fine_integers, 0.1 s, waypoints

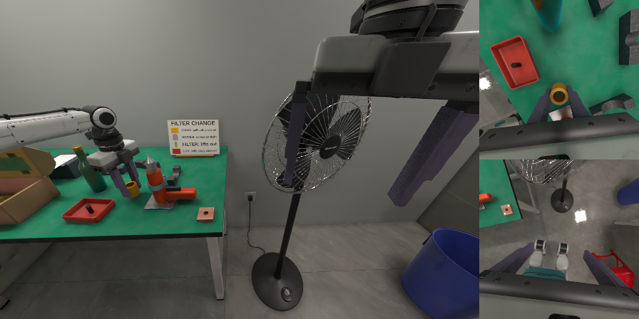R 370 -49 278, 0 0 -100, 0 -100 0, 128. L 449 533 40, 1 0 -100, 100 8 1, 39. Base. Camera 156 29 421, 82 27 -51, 32 -95 0
36978,-4913,27814,31413,5,-5,12800,44945,53313,4039,21252,23048,14,3929,0,0,0

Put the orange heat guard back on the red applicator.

36954,-4945,27824,31418,5,1,12800,45101,52342,11066,21422,22946,-82,2930,18,-7,-7
